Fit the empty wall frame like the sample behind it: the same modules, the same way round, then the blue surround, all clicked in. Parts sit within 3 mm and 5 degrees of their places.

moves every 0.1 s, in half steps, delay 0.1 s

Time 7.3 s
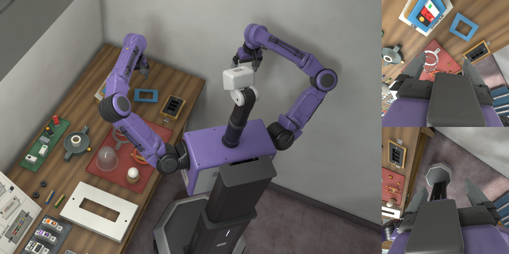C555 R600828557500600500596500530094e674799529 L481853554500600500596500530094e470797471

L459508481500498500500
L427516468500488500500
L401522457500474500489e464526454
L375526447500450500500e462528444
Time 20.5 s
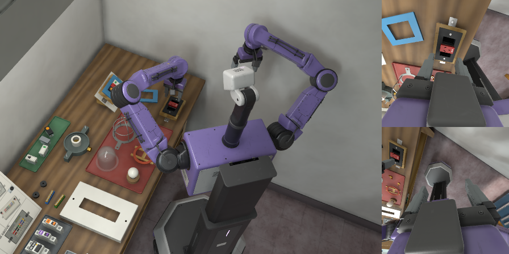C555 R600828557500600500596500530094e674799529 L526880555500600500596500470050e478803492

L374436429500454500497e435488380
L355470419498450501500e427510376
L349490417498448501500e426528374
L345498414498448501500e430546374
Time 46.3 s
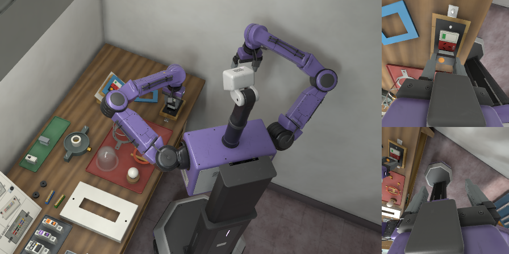C555 R600828557500600500596500530094e674799529 L526890551500600500593500464043e466821493

L500510496
L501512497
L502514499
L500514500
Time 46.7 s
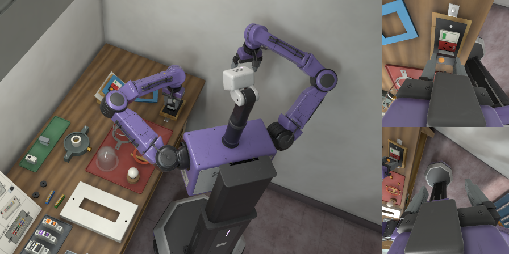C555 R600828557500600500596500530094e674799529 L526891550500600500593500464043e466822493

L500516500
L499514498
L499514498
L500514500
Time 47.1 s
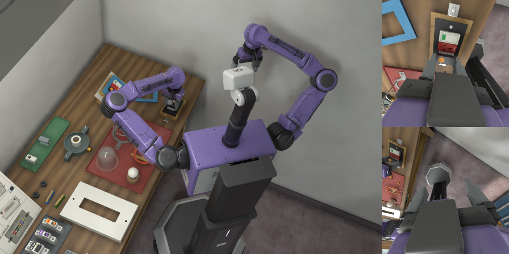C555 R600828557500600500596500530094e674799529 L526894550500600500593500464043e466823493

L500514500
L500514500
L500514500
L500514500
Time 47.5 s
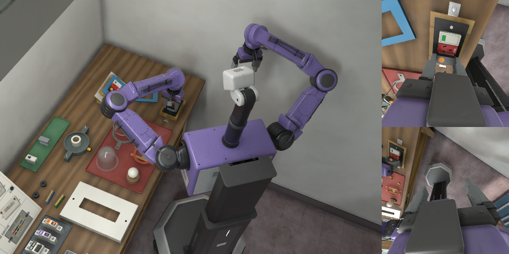C555 R600828557500600500596500530094e674799529 L526896550500600500593500464043e466823494

L500514500
L500512500
L500508500
hold
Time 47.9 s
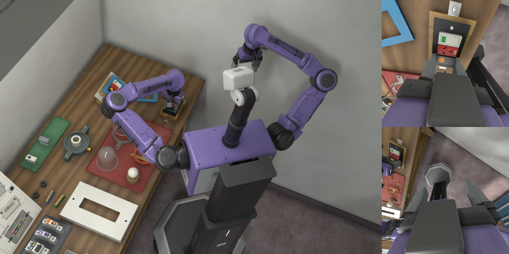C555 R600828557500600500596500530094e674799529 L526898550500600500593500464043e466824494

L500502500
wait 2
L500508500e497512502
L500516500
L500522500
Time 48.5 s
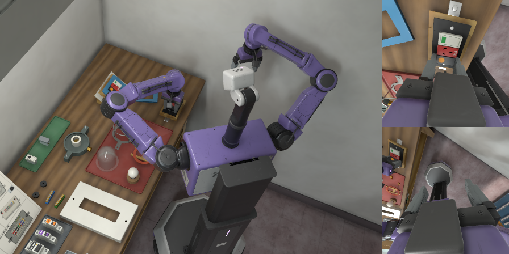C555 R600828557500600500596500530094e674799529 L526899550500600500593500464043e466825494

L500526500
hold
hold
L500520500497500499500
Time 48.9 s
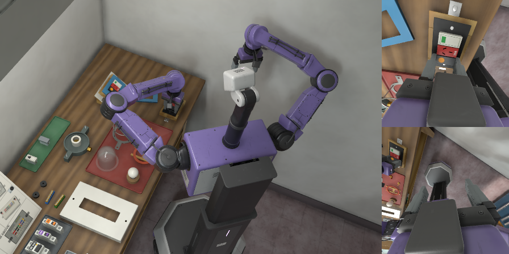C555 R600828556500600500596500530094e674799529 L526899550500600501594501465043e466825495

L500514500
L500506500
L500500500
hold
L500500500
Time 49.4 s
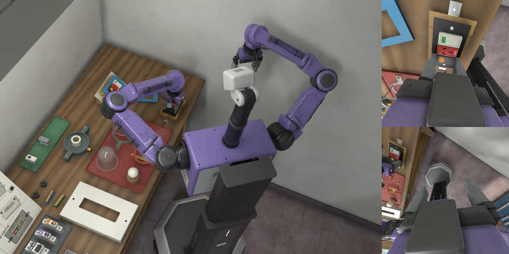C555 R600828557500600500596500530094e674799529 L526899550500600500594500465043e466825494

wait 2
L500508500
L500514500
L500520500
L500526500
hold
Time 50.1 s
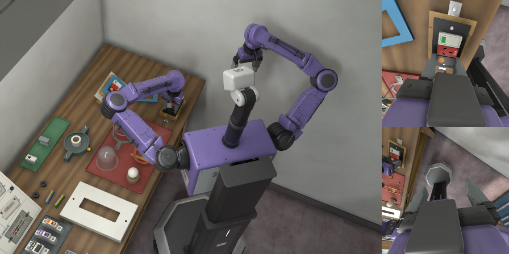C555 R600828557500600500596500530094e674799529 L526899550500600501594500465043e466825495

hold
hold
L498530501
L498532501
L498534501
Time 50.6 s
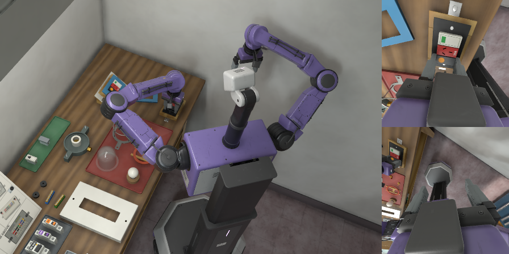C555 R600828556500600500596500530094e674799529 L526899550500600501594501465043e466825494

L500532500
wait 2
L500524500
L500514500e499510503
L500506500e497508499
L500498500
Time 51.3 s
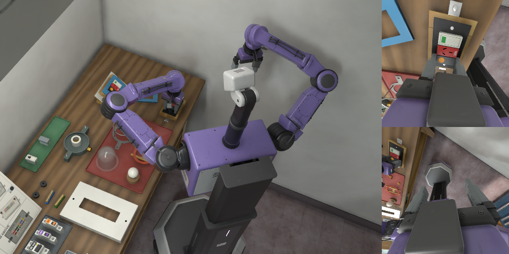C555 R600828556500600500596500530094e674799529 L526899550500600501593501465043e466825495

hold
hold
hold
hold
L500498500500500500514
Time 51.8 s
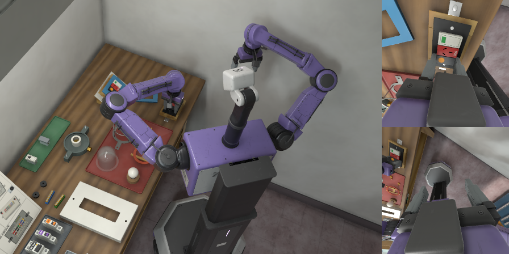C555 R600828557500600500596500530094e674799529 L526899550500600501593500465043e466826494

hold
L500500500
hold
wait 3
L500478500
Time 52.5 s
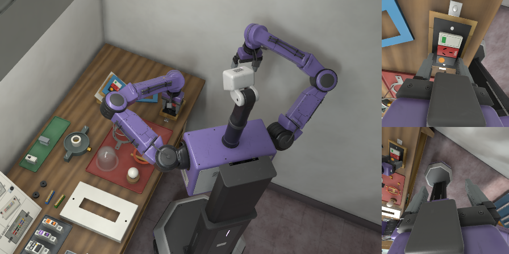C555 R600828557500600500596500530094e674799529 L526899550500600501594500465057e466825494

L497456502500504500500
L479442516500522500500
L457446533498546501512e491502489
L433464551498570501500e487522494
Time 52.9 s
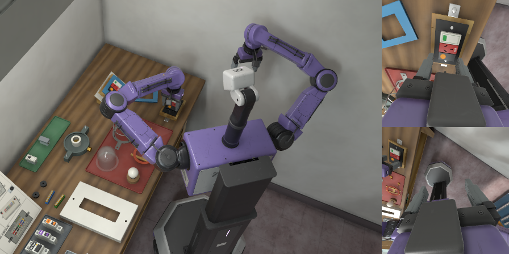C555 R600828557500600500596500530094e674799529 L524893551500600501591500460057e466823493

L416480561498586501520e483538496
L407494567500594500500e486542500
L405500571500598500512e489546505
L405502571500600500500e495546510
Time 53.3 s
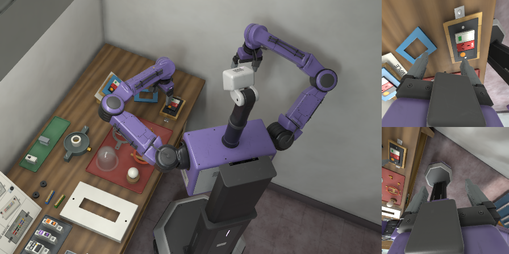C555 R600828557500600500596500530094e674799529 L512889561500600500565500424093e463827492

L407508570500598500500e500546514
L419528559500588500500
L437550546501572502500
L461560528501548502500
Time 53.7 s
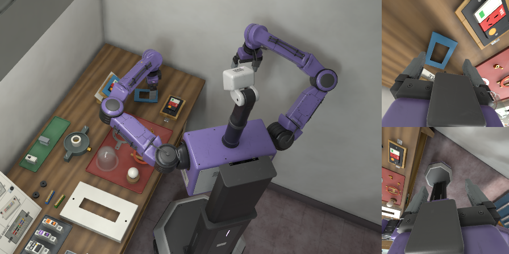C555 R600828557500600500596500530094e674799529 L499890570501600499524499403094e463835494

L483558514
L494540506
hold
L500508500
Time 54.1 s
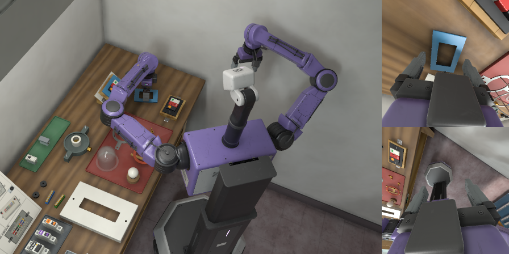C555 R600828557500600500596500530094e674799529 L494899573500600499503499400094e463840496

hold
hold
hold
L500512500
L497526499502502499500
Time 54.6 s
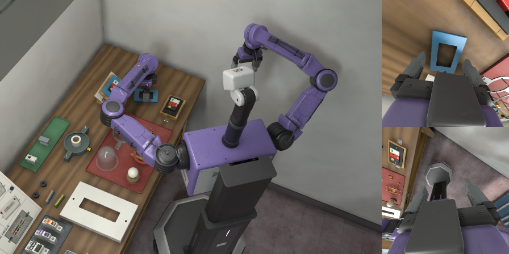C555 R600828557500600500596500530094e674799529 L494900573500600500503500400094e463840496

L497536499e496524498
L497536499
L499524498500500500500
hold
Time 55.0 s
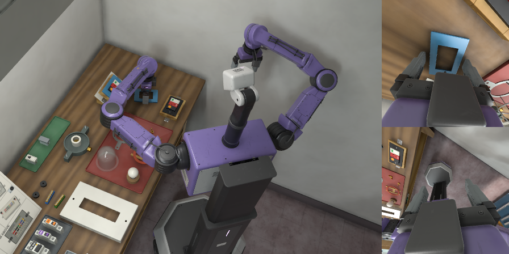C555 R600828557500600500596500530094e674799529 L494905573500600500502500400094e463843496

hold
L502502499500500500460
L500500500500500500460
L500500500500500500460
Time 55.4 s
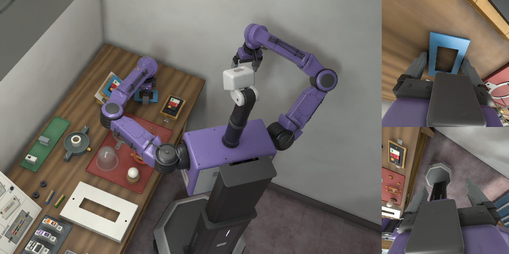C555 R600828557500600500596500530094e674799529 L494906573500600500503500400077e463844496

L500500500500500500490
L500500500500500500490
L500500500500500500490
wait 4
L502478499
L507456496500496500500
L518432491500476500500
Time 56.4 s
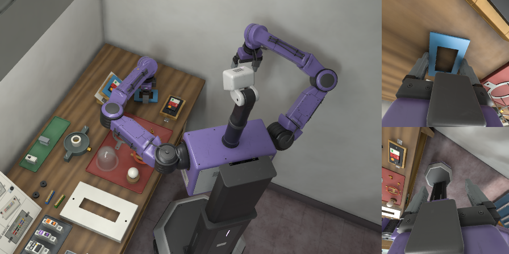C555 R600828557500600500596500530094e674799529 L494906573500600500503500400077e463843496

L534422483500454500500
L552426474500430500500e505448497
L571438466500414500500e508448497
L581458460499406498500e510454501
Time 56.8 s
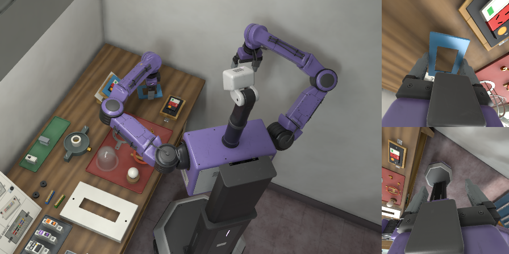C555 R600828557500600500596500530094e674799529 L499893571500600501527501404077e463836495

L591476456499402498500e514454503
L594490454499400498500e519454507
L594500454497402499500e524454511
L589508454499412498500e525460513
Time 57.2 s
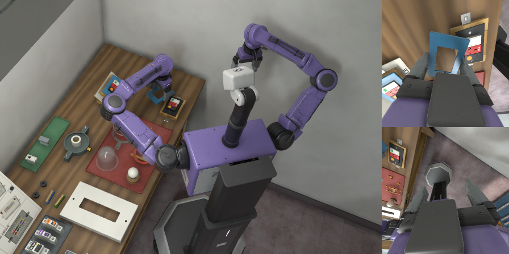C555 R600828557500600500596500530094e674799529 L513889564500600501572501431077e465829495

L583518459499426498500e526468514
L565526465500452500500e521482515
L546530475500474500500e514498515
L526524485
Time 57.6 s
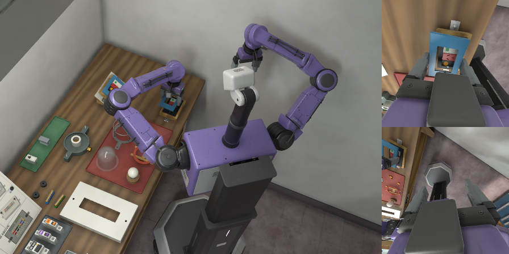C555 R600828557500600500596500530094e674799529 L526892558500600500593500462077e469823497

hold
hold
hold
L500500500
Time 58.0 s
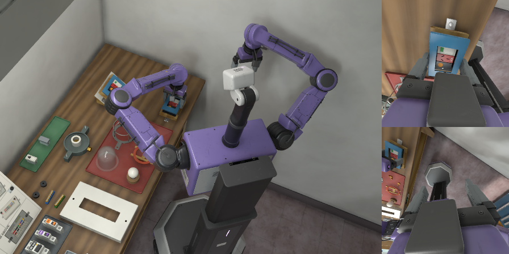C555 R600828557500600500596500530094e674799529 L528895557500600500593500464077e470824498

hold
L498502501497500499500
L498506504495500496500
L498510504491500494500
L498512504491500494500
L498512501492500495500
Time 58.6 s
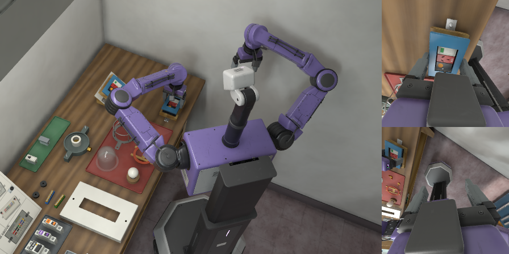C555 R600828557500600500596500530094e674799529 L528895557501600498593498464077e470825499

L500510500495500496500
hold
L502504496
L503502493
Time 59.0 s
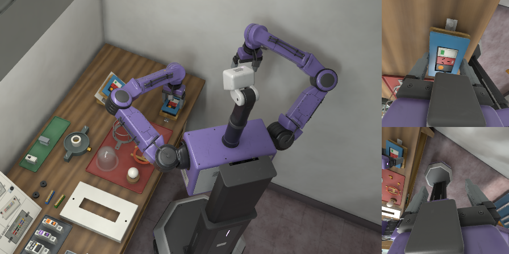C555 R600828557500600500596500530094e674799529 L528897557504600495593495464077e470826500

hold
L501504497503500501500
L500506500505500504500
L498508501508500505500
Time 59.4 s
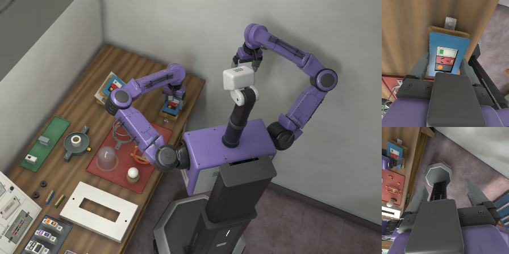C555 R600828557500600500596500530094e674799529 L528897556504600495593494464077e470826499

L499508503509500506500
L499508503509500506500
L498510501
L498510501
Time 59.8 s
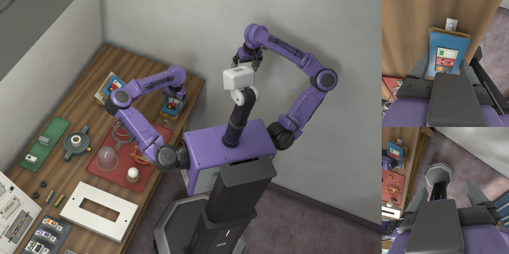C555 R600828557500600500596500530094e674799529 L528899557501600499593499464077e470826499

L498510501
L501508502
hold
L499508503
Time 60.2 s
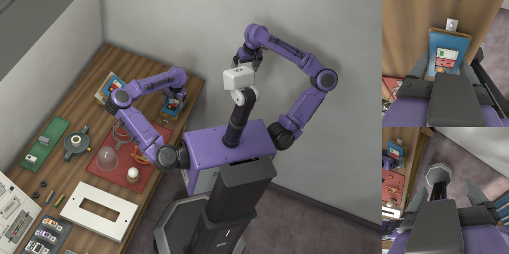C555 R600828557500600500596500530094e674799529 L528900557500600500593500464077e470826499

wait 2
L498510501
L498516501
L498522501
L498526501
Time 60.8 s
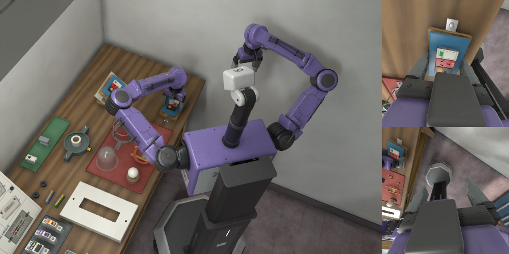C555 R600828557500600500596500530094e674799529 L528900557500600500593500464077e470826499

L498528501
L498526501
L499518503
L499512503e498510501
L499504503e497508499
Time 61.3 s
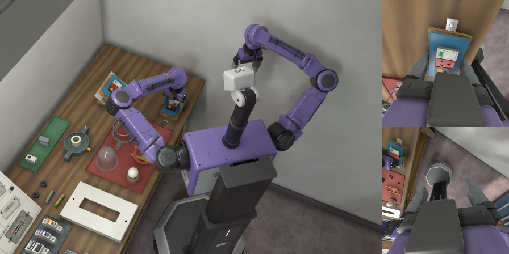C555 R600828556500600500596500530094e674799529 L528900556500600500593500464077e470826500

L499498503
hold
hold
L499496503
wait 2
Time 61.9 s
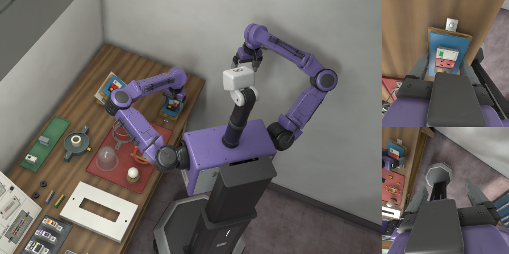C555 R600828557500600500596500530094e674799529 L528900556500600500593500464077e469827499

L500500500
hold
hold
hold
L500500500500500500517
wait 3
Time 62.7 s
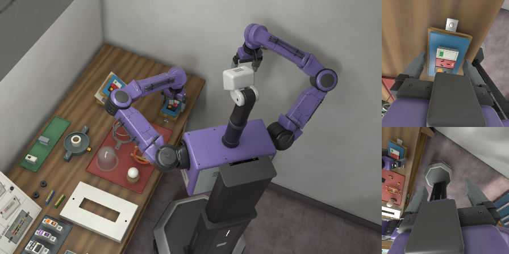C555 R600828557500600500596500530094e674799529 L528900556500600500593500464094e469827499

hold
L500488500
L500472500
L500444500
L500422500e503466486
L500398500e505456482
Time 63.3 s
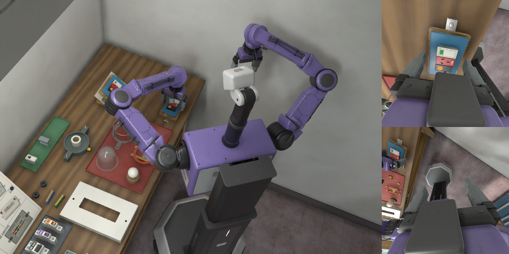C555 R600828557500600500596500530094e674799529 L528897556500600500593500464094e470825499

L500386500e507452481
L500384500e512448482
L501390497e512452482
L502408499e513460487
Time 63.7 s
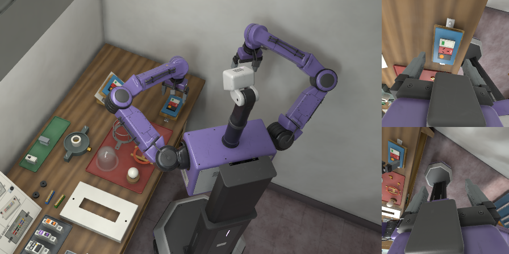C555 R600828557500600500596500530094e674799529 L528881557500600501593500464094e470817496

L500428500e511470491
L500456500
L500476500
hold
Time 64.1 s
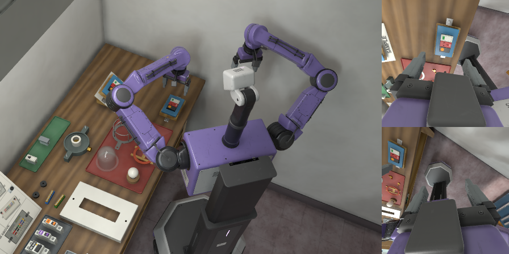C555 R600828557500600500596500530094e674799529 L528868556500600500593500464094e472812494

hold
hold
hold
hold
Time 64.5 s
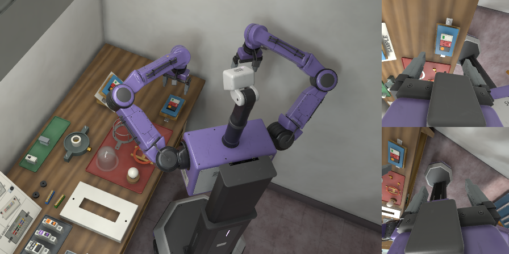C555 R600828557500600500596500530094e674799529 L528867556500600500593500464094e472811494

hold
hold
hold
hold
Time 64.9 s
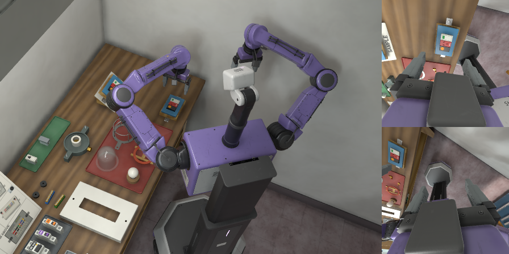C555 R600828557500600500596500530094e674799529 L528867556500600500593500464094e472811494

hold
